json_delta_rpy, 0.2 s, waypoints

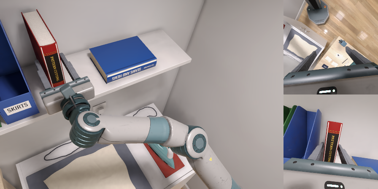R 852 -399 1658, 72 -70 0, -70 -72 0, 61. L 623 239 1480, 0 0 -100, 0 100 0, 128. Camera 540 14 2132, 4 -62 -78, -97 -22 13

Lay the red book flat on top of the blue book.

{"right": {"position": {"x": 0.2, "y": 0.4, "z": -3.9}, "rotation": {"roll": 0.0, "pitch": -0.4, "yaw": -0.7}, "grip": 0.16}, "left": {"position": {"x": 0.1, "y": -0.1, "z": 0.0}, "rotation": {"roll": 0.0, "pitch": -0.1, "yaw": 0.0}}}
